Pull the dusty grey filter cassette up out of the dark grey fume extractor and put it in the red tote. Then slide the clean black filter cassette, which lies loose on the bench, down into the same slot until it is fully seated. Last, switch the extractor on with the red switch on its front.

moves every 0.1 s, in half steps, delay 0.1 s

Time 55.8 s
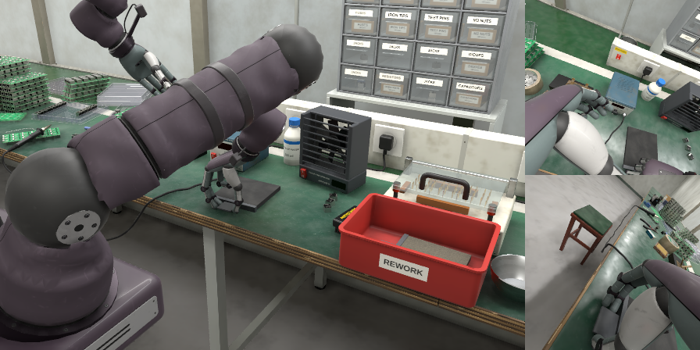C525 R480640514499600500414500551038t515507639i524561641m506560641r491532570l478531562e513535426 L450578544568566468494462408114t515524637i521391641m504391641r487390636l472389618e380486464

Ri500499500
Rt500512499i499495498m500494498r500501498l500501499
Rt501524497i498490496m500489495r500500496l500500497
Rt502531494i497486494m499486493r500500496l500500497
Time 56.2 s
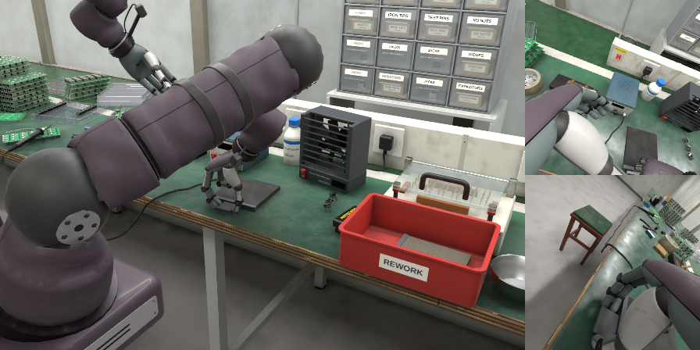C525 R480640513499600500414500551037t515508640i524559641m506560641r491532569l478532562e514535426 L450578544568566468494462408114t515524637i521391641m504391641r487390636l472389618e380486464

Rr500501496l500501497
Rt502531494i497483494m499484494r500501496l500501497
Rl500501497
Ri498483494r500501497l500501497
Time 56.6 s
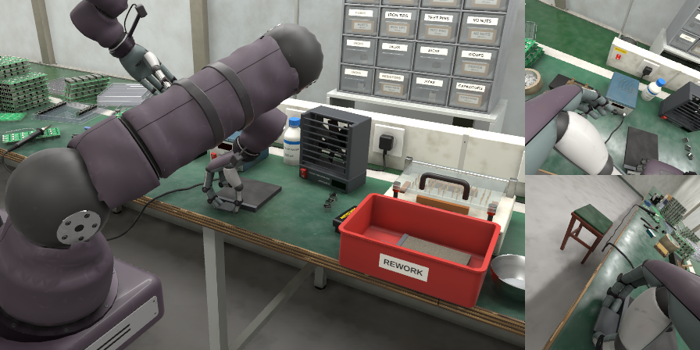C525 R480640513500600499414500551034t515510640i523559640m506559640r491533564l478533558e513535426 L450578543568566468494462408114t515524637i521391641m504391641r487390636l472389618e380486464

Rt502532493r500501497l500501497
hold
R497500496r500501497l500501498
R497492496
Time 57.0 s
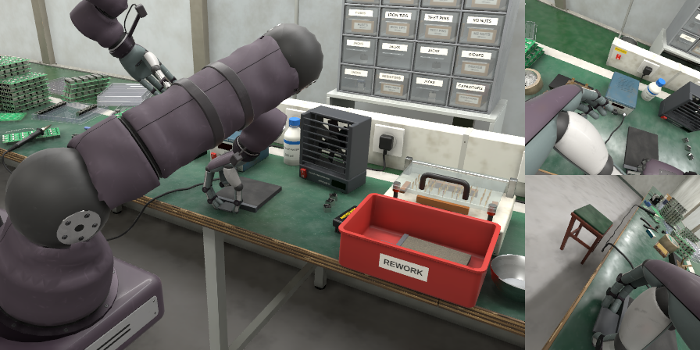C525 R480640513500600499414500551034t516510640i524558640m506559641r491534560l478534554e513535426 L450578544568566468494462408114t515524637i521391641m504391641r487390636l472389618e380486464

R497478496500496500500
R498460499500492496500t501532493r500502499l499501499
R500440500501482489500
R500426500502472483500
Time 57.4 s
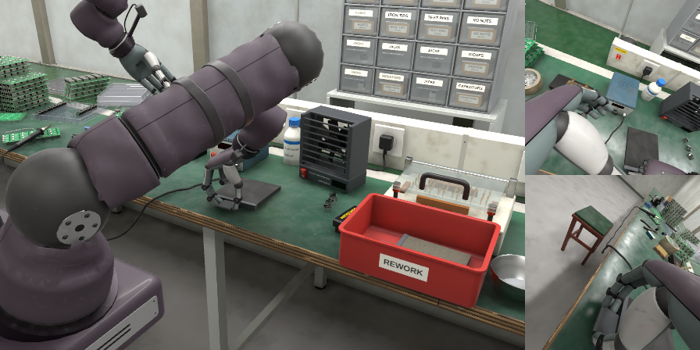C525 R480637513500600499413501549034t515510640i524558641m506559641r491536558l477535553e513533426 L450578544568566468494462408114t515524637i521391641m504391641r487390636l472389618e380486464

R504416502505460478500
R506412501504450471500
R509410500505444464500
R513410502505442460500
